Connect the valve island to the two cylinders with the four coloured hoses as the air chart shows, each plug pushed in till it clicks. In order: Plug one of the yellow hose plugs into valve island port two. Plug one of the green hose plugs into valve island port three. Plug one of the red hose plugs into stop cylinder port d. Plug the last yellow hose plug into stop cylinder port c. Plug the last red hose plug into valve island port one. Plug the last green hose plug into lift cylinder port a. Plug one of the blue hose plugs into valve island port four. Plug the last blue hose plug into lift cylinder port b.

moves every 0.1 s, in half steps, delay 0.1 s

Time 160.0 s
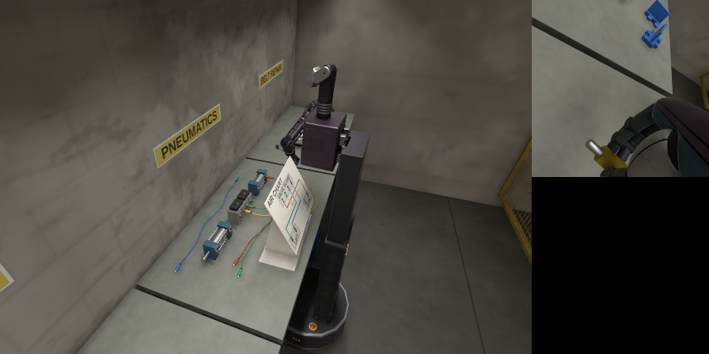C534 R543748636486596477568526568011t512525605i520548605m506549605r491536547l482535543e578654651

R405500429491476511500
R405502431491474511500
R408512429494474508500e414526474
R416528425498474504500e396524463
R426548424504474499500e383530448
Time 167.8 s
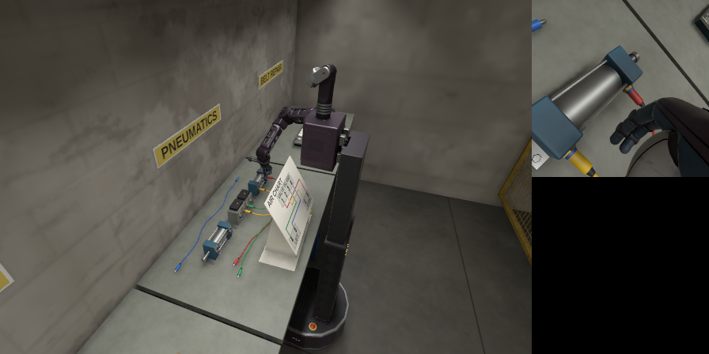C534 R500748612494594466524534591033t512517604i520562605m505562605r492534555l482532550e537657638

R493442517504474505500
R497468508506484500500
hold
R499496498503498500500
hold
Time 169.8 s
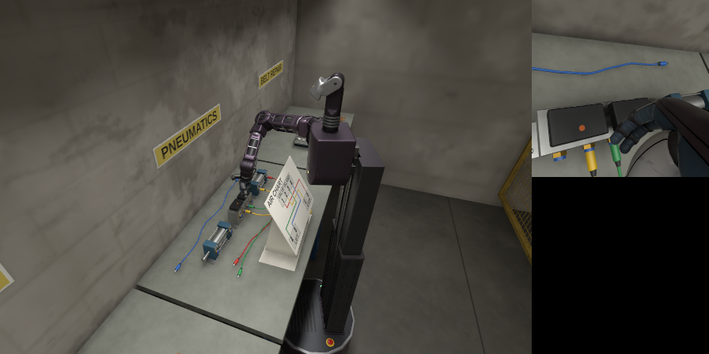C534 R475736552510595469470532590033t512517604i520562605m505562605r492534555l482532550e503648593

B501510520
B501518538
B501526554
B500532566
B500535571
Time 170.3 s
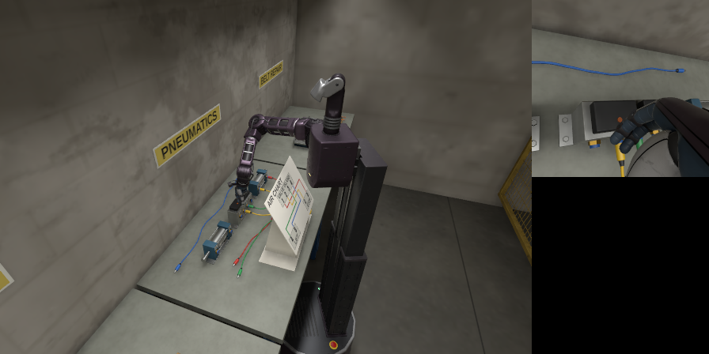C534 R470737535513594469461533586033t512517604i520562605m505562605r492534555l482532550e494648578

B500535572
B501533569
B500529560
B500524549
B500516533
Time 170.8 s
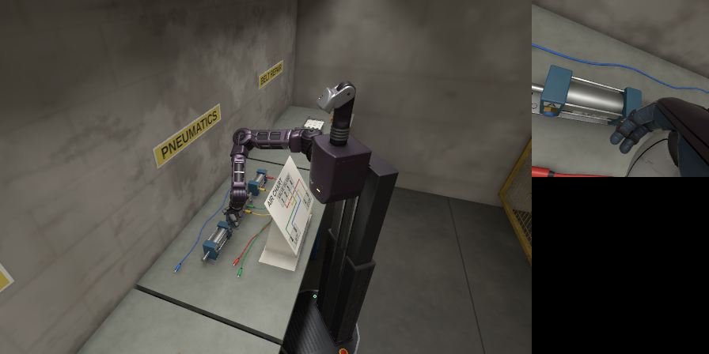C534 R466736490520594474441533574033t512517604i520562605m505562605r492534555l482532550e479648538

B501507515
hold
hold
hold
hold
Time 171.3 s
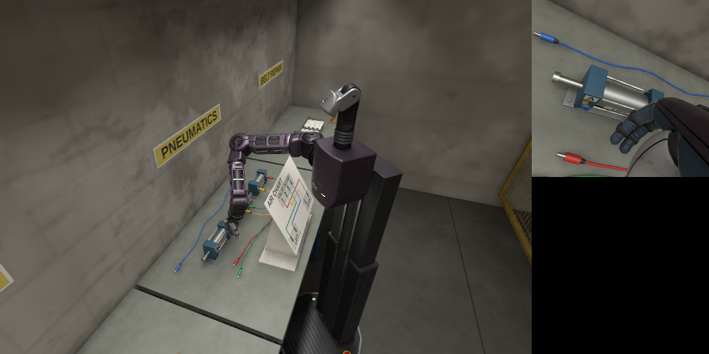C534 R467736479521594475437533570033t512517604i520562605m505562605r492534555l482532550e477648528

hold
hold
hold
hold
hold
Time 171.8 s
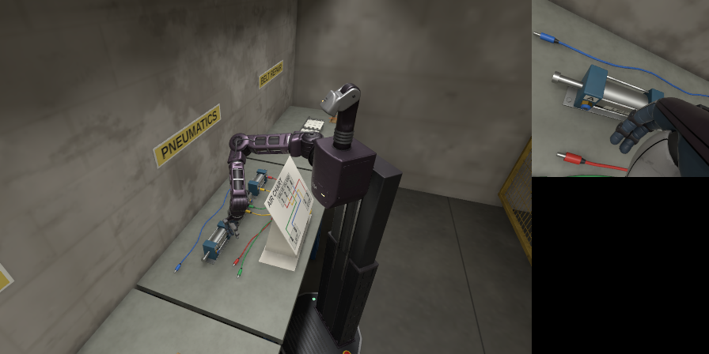C534 R467736479521594475437533570033t512517604i520562605m505562605r492534555l482532550e477648528

hold
hold
E493499
E471499
E440498
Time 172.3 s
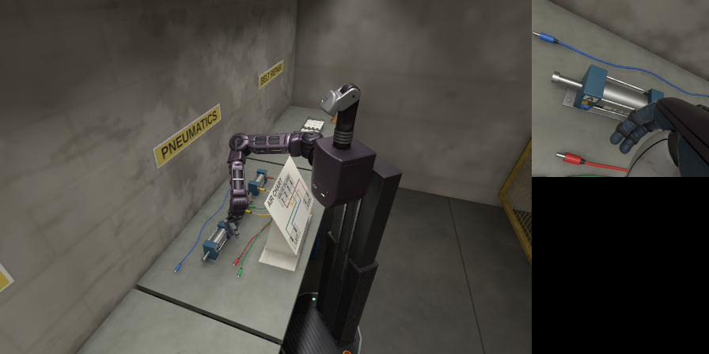C534 R467736479521594475437533570033t512517604i520562605m505562605r492534555l482532550e477648528

E413497
E404496
E417497
hold
hold
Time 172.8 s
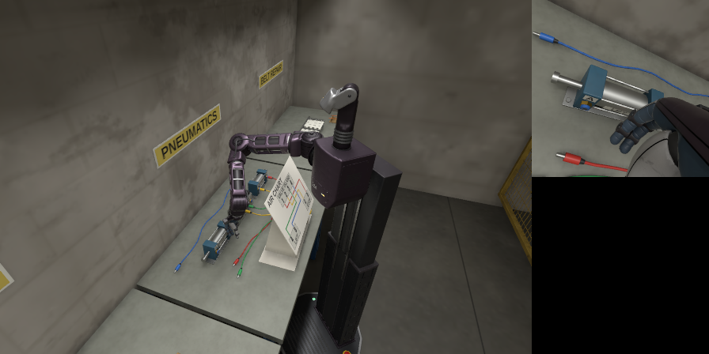C534 R467736479521594475437533570033t512517604i520562605m505562605r492534555l482532550e477648528

hold
hold
hold
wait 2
R502514499503492503500
R503534501507484506500
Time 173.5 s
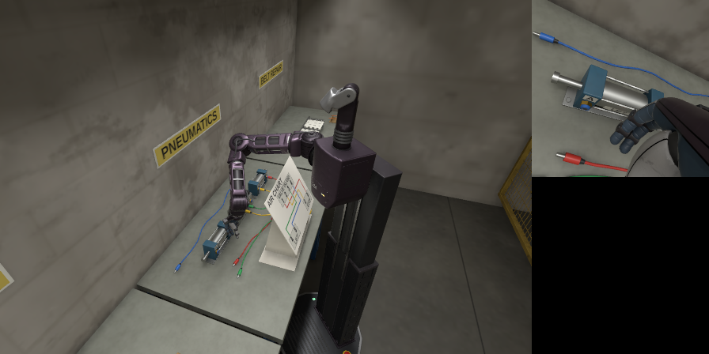C534 R467736479521595475437533570033t512517604i520562605m505562605r492534555l482532550e477648528

R506568498508472510500
R505592496512466513500
R505602491513464516500
R504598490514466518500
R504588490509472516500
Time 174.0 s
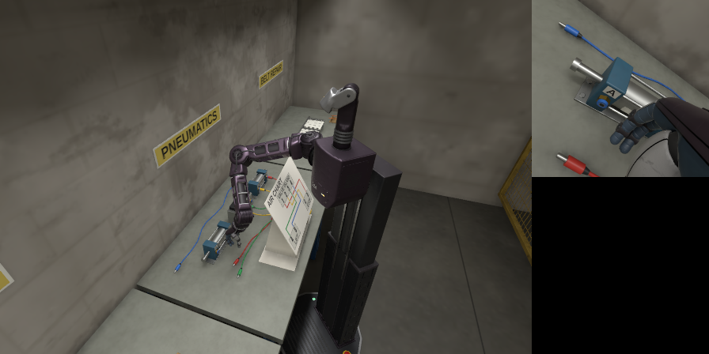C534 R467755479517598488419521555033t512517604i520562605m505562605r492534555l482532550e477658521

R505574491505482511500
R505546496502490506500
hold
hold
hold
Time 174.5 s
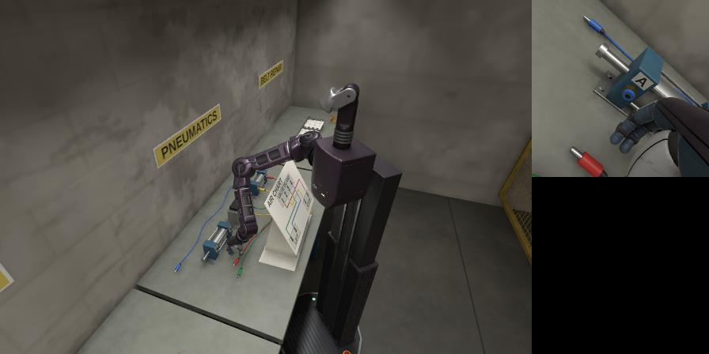C534 R468767478513599494412514546033t512517604i520562605m505562605r492534555l482532550e480669513

R500526500t501501500m500499500e511524500
R498554501t501508499i499496500m500496499l500500499e522546495
R501566502t500501500i500499500m500499500l500501500
R502554499t501511498i499494499m500494498r500500499l500501499
R503538497t500498501i501500500m500501500r500500501l501500500
R502526499i500501500m500501500
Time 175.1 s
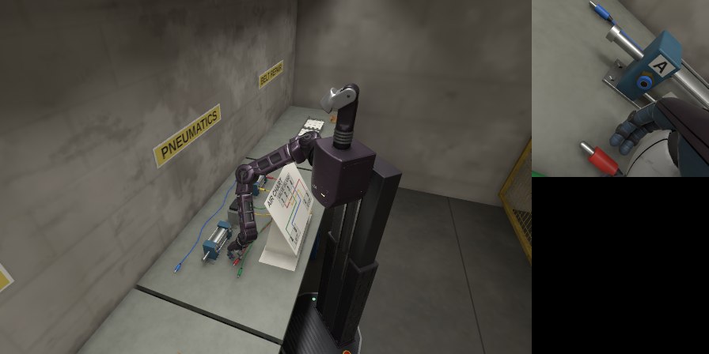C534 R467777478513599494412514546025t513521604i520559605m505559605r492534555l482533550e484677511

R502514499i500502501r500500501l500500501
hold
Rt500499500m500501501
Ri500503501
hold
Rt500506500i500497501m500496501
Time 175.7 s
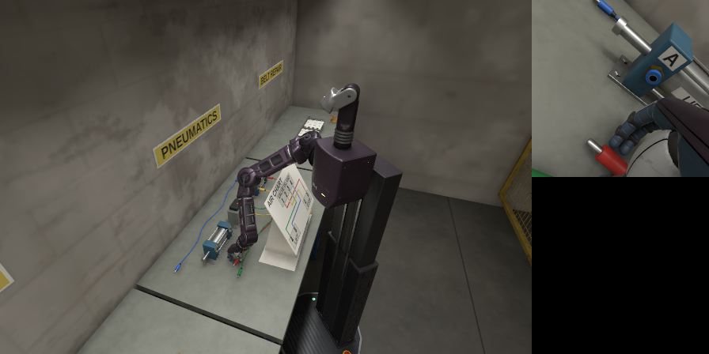C534 R467780478512599494412513546027t513519605i520557605m505559605r492534556l482533550e485679510

Ri500496500m500496500
Rt500506500i500495500m500495500
Rt500506500i500494500m500494500
Rt500505500
Rt500501500i501500500m500495500
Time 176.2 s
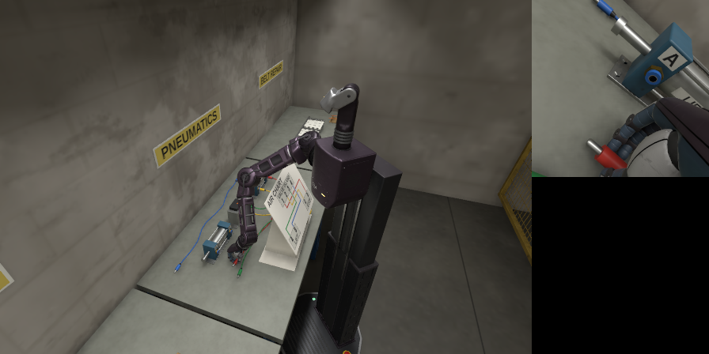C534 R467780479512599494412513546014t513526605i520552605m505553605r492534556l482533551e485679510

Rt500504498i500498499m500499499
Rt501510497i499496499m500497498r500500498l500500499
Rt501516495i499493498m500495497l501500498
Rt501517495i499493498m499493497r500500497
R506500498l501500498
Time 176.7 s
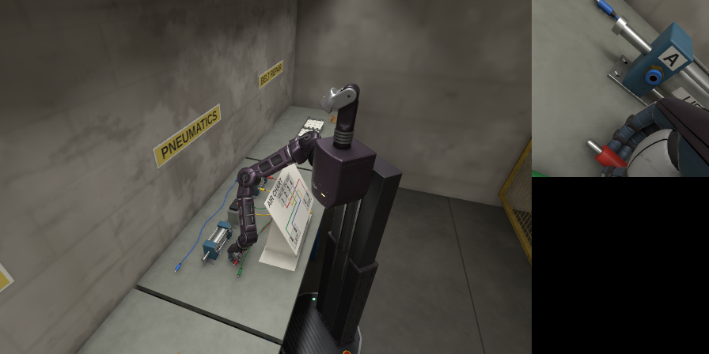C534 R467780478512599494412513546011t513527604i520551605m506551605r492534554l482533549e485679510

R504492498r500500498l500500498
R504478498t502515495i499492498r500500498l500500498
R502458499r500500498l500500498
R504456498
Rr500500498l500500498
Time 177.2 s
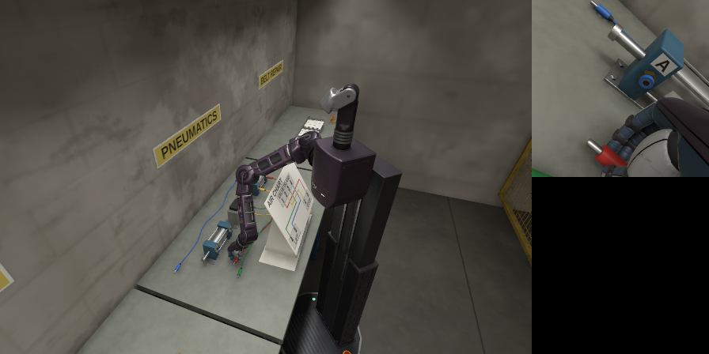C534 R467775478512599494412514546011t513528605i520551605m505552605r492534551l482533546e484677512

R502490499
hold
Rr500501498l500501498
R502498499
R502480506500504500500
R503454512497510499500
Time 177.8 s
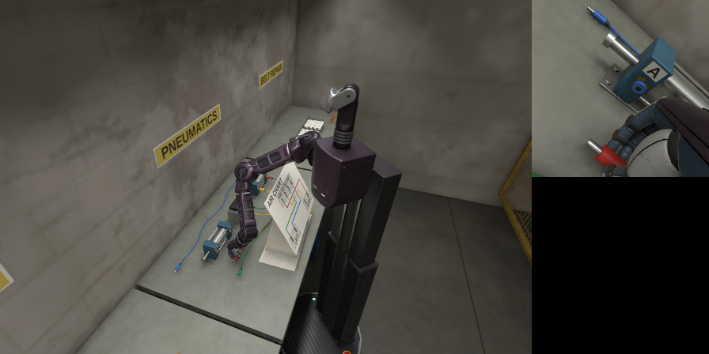C534 R467773478513599494412514546011t513528605i520551606m505552605r492535548l482534543e483674513

R504428531496522495500r500501499l500501499
R508414551493534492500
R510416567492542490500
R511428573492544490500
R511442575494544492500
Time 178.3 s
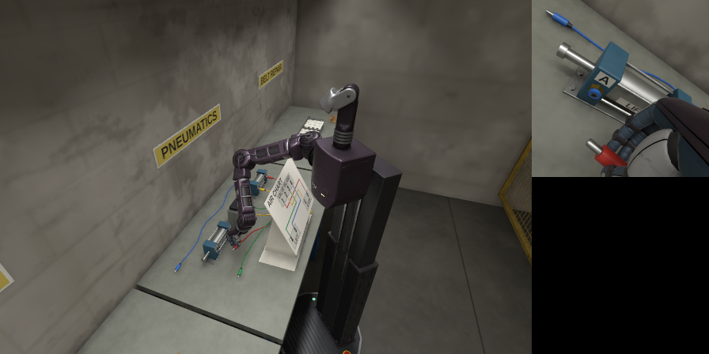C534 R468758487514598487423519561011t513528605i520551605m505552605r492536547l482535542e481664526

R514454576495544493500
R517466577498544496500e523466571
R518478581499546498500
R522490586502546499500
R528500590501546497500
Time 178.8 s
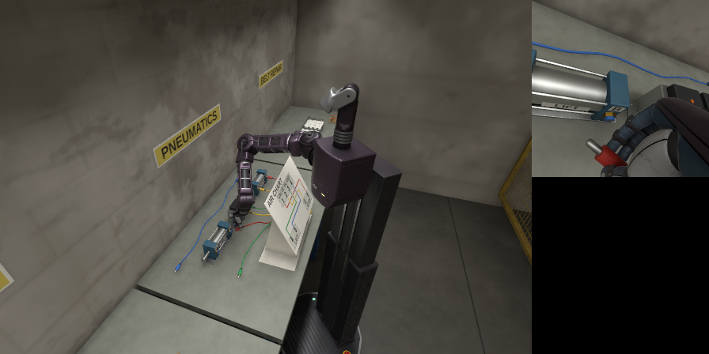C534 R471748505512597478450525583011t513528605i520551605m505552605r492536547l482535542e485655544

R532504593505544496500
R533508592507544495500
R532514584509544496500
R528520573509544496500i498491497r499501500
R521526556510544498500
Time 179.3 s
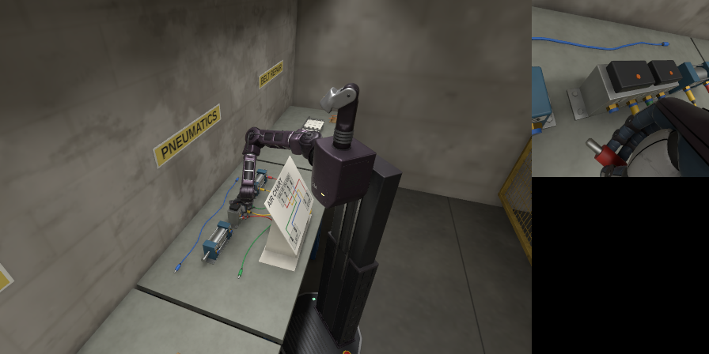C534 R478749526506597478484523596011t513528605i520551606m505551605r492536547l482535542e494654557

R516530543513544499500
R510538530513542501500
R508546525513542501500
R510562529512540502500
R513576536510538503500t500515495m500495498e493548468
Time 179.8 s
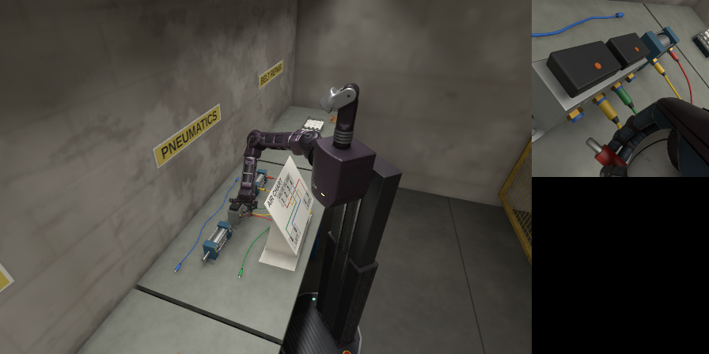C534 R481757537500599486519514597011t513528605i519552606m505551605r491536547l482535542e494658556

R504560531508526503500e496536474
R492530518503514503500e496518484
R488506507
R494498502500500500500
hold
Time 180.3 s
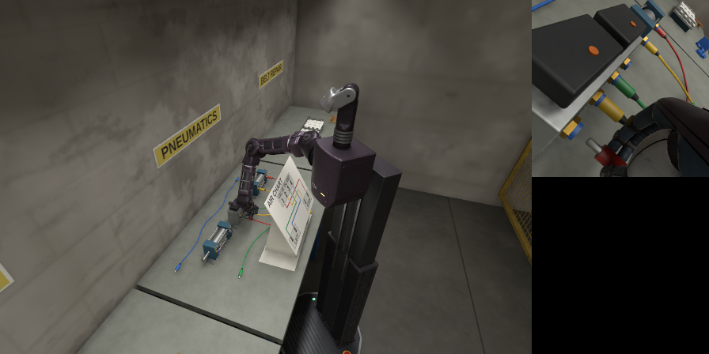C534 R481768543496600491537510592011t513528605i519552606m505551605r491536547l482535542e493665551

hold
hold
hold
R497500499504492509500
R496500500506484515500t499515495
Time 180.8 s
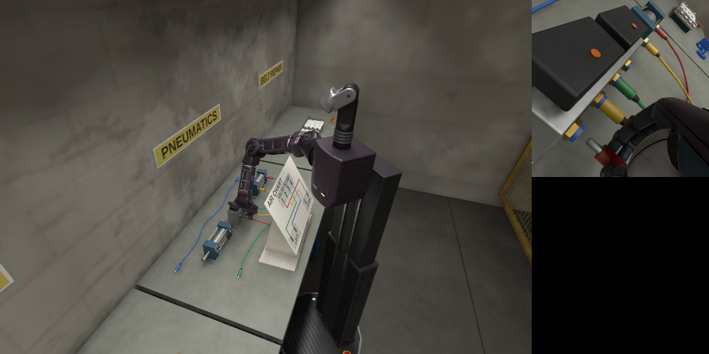C534 R480768543496600491537510592011t513528605i519551606m505551605r491536547l482535542e493665551

R497500499505484513500
hold
hold
hold
R502498499501500508500
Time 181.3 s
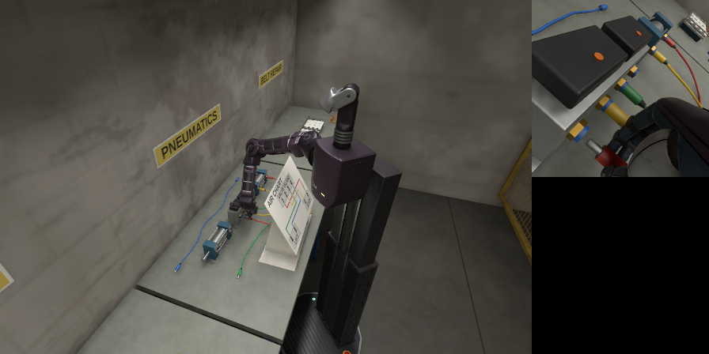C534 R479768543490599493529509595011t512528605i519551606m505551605r491536547l482535542e493665551

R502498499503498514500
R499498503
R493498503502498506500
R489500505501500502500
R490500502
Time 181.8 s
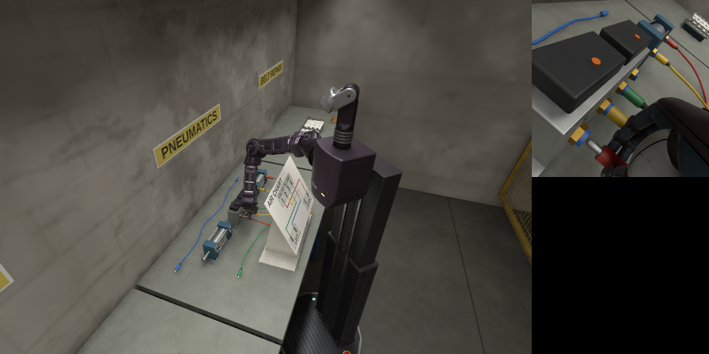C534 R478768544484599495527509596011t512528605i519551606m505551605r491536547l482535542e494665552

R490500502
R490498502
hold
Rt504514495
hold
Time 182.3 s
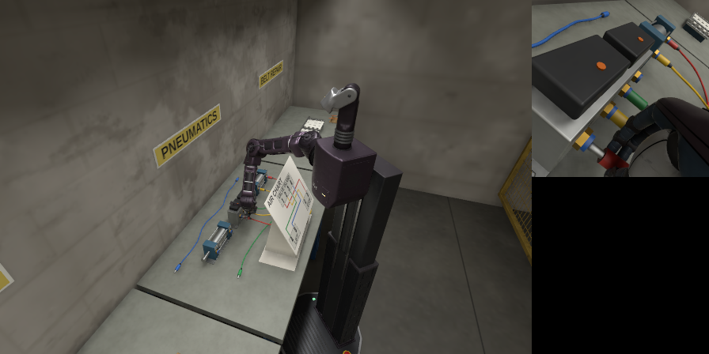C534 R477768545484599495527509596011t509528604i519551605m505552605r491536547l482535542e494666551

hold
R500498496t506515495
R507498495
R512498493
R517498493
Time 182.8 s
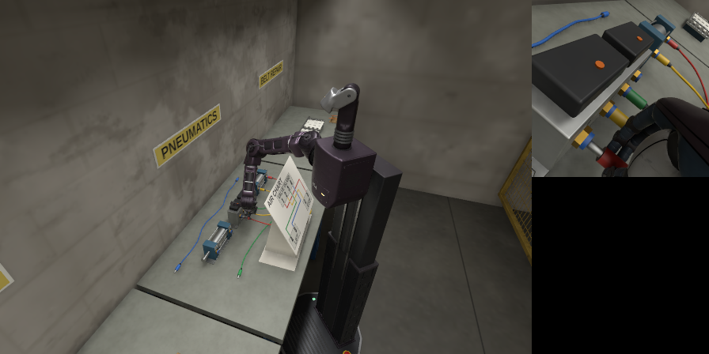C534 R478768544484599495527510596011t512527605i519551605m505551605r491536547l482535542e494665552

R515498494
hold
hold
R501500497
hold
R501500497502496504500
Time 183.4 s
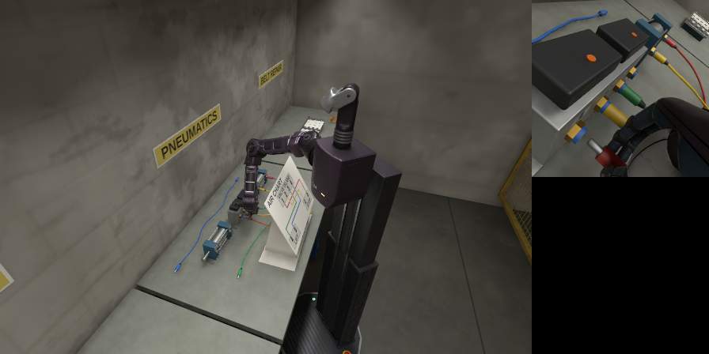C534 R480768543484599495527509596011t513527605i519551605m505550605r491536547l482535542e494666552

R502500499504490509500
R502502499505486513500
R501502502506484515500t501515495i499490496m500496499
R500502500505486513500
hold
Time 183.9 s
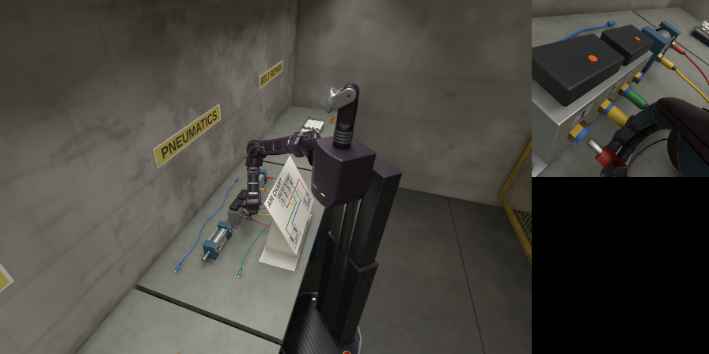C534 R479768544476597496518508598011t513527605i519551605m505550605r491536547l482535542e494667552

hold
hold
R500498500498506490500
R498496501495510478500
R496496502492514471500
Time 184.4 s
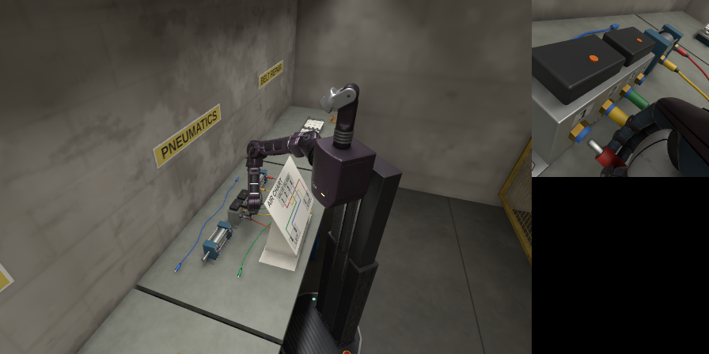C534 R479768544478597497518508598011t513527605i519551605m505550605r491536547l482535542e495667552

R496496500490514471500
R496498500492510481500
R494498500
R494498500499502498500
R492498501
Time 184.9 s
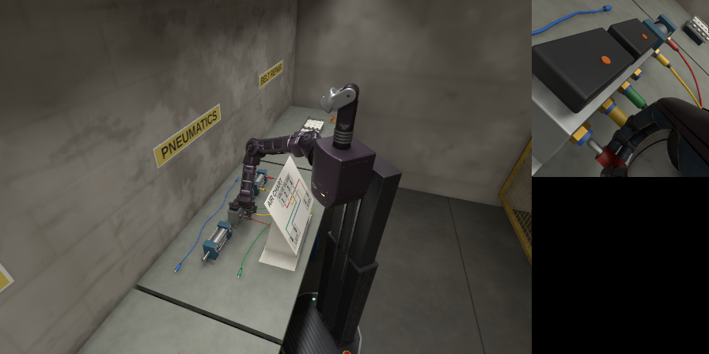C534 R478768544493599492527509596011t512527605i519551605m505550605r491536547l482535542e494665552

R492498501
R493498503
hold
hold
hold
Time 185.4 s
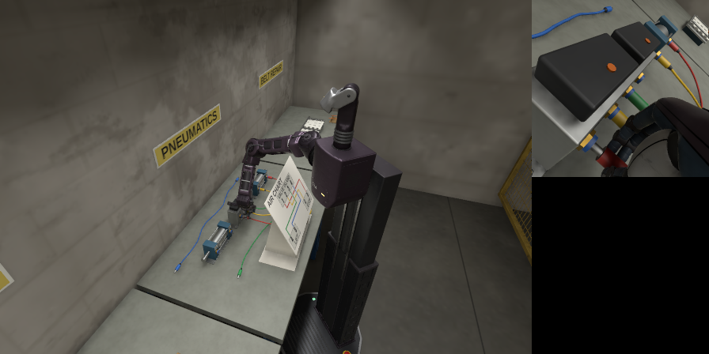C534 R477768545493599492527509596011t512527605i519551605m505551605r491536547l482535542e493665551

R493500499t503520493i499489496m500494497l500500501
R488500498t505533484i498482492m499487494r500499501
R484500498t508542473i496476487m499481489
R480498499
R477498496t509542472r500501499
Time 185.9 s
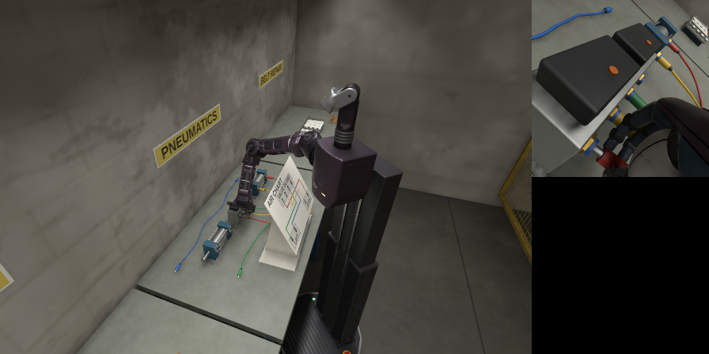C534 R476768545493600493528509596009t510529604i522550605m504551605r491536548l481535543e493665551

R472500496m499480489
R475500497t510541473i495476487
R471500497
R466500497t510541472i496478489m498480487
R462500498
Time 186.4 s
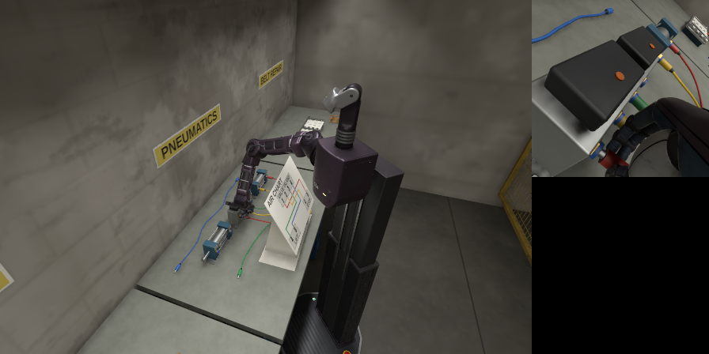C534 R475768546494600493528509596009t508529604i520550605m506551605r491537547l481535543e493665550

R458500498
R458500498
hold
hold
hold
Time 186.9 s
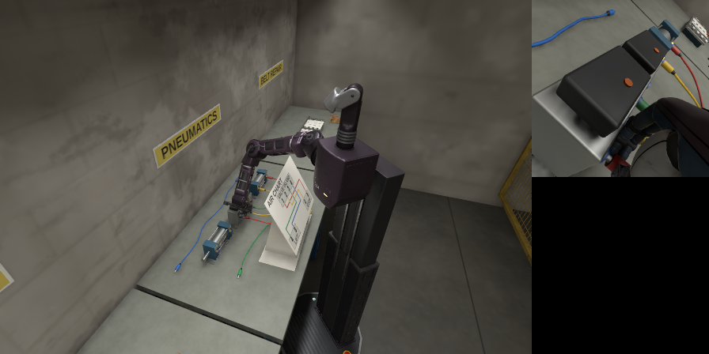C534 R473768546494600493529509595007t504532602i519550605m506552605r491537547l481535543e492666549

R481502497e495494498
R494502496
R505502496
R514504497
R516504496
